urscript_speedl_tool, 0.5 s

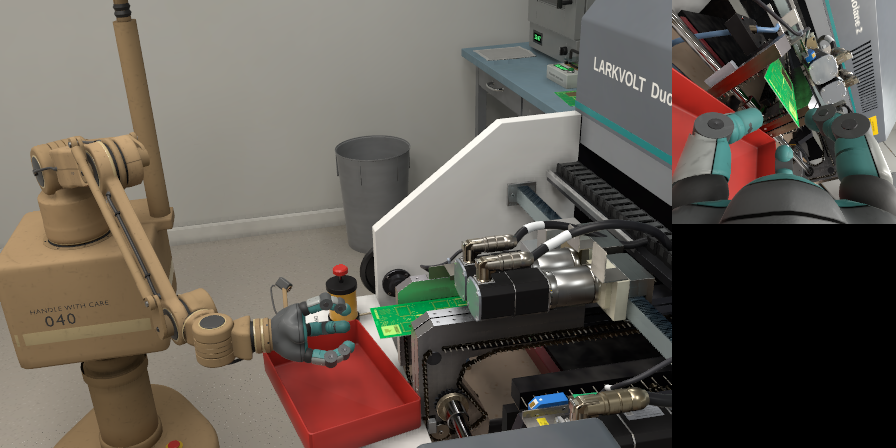R -39 695 1069, 99 2 10, 10 -50 -86, 51, tips 0 -36 119, 31 18 119, -31 18 120. Camera 844, -3 42 91, 100 7 0

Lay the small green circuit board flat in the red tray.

speedl(in_tool([0.001, -0.002, 0.036, -0.01, 0.01, 0.00]), a=5)
rq_move(171)
set_thumb([0.000, 0.008, 0.000])
set_index([-0.007, -0.004, 0.000])
set_middle([0.010, -0.006, -0.002])
